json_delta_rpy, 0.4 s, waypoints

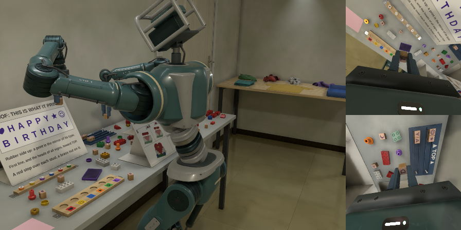R 551 -193 157, 0 1 -100, 99 14 0, 19. L 404 255 342, -1 0 -100, 49 -87 0, 19. Base. Camera -582 1124 633, 47 -84 -27, -87 -49 2

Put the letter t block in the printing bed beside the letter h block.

{"right": {"position": {"x": 52.0, "y": 25.1, "z": -76.4}, "rotation": {"roll": 0.0, "pitch": -0.6, "yaw": -6.0}, "grip": 0.09}, "left": {"position": {"x": -0.1, "y": 0.1, "z": -0.1}, "rotation": {"roll": -0.1, "pitch": 0.0, "yaw": 0.0}, "grip": 0.09}}
